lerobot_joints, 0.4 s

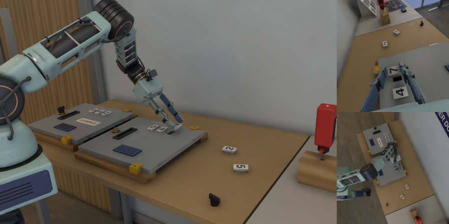R joints -5 66 45 80 -81 91 -36, 587 123 92, 22 -67 -71, -95 -32 1, 42. Torso joints 366. Base. Camera -40 -797 533, 52 78 -34, 82 -57 -7
{"j1.pos": -5.3, "j2.pos": 65.5, "j3.pos": 45.1, "j4.pos": 80.1, "j5.pos": -81.5, "j6.pos": 90.9, "j7.pos": -36.5, "grip.pos": 31, "t1.pos": 366.1, "forward.pos": 0.0, "left.pos": 0.0, "turn_left.pos": 0.0}

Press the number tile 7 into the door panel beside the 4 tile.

{"j1.pos": -4.8, "j2.pos": 66.5, "j3.pos": 46.0, "j4.pos": 79.9, "j5.pos": -82.5, "j6.pos": 91.3, "j7.pos": -36.2, "grip.pos": 24, "t1.pos": 366.0, "forward.pos": 0.0, "left.pos": 0.0, "turn_left.pos": 0.0}
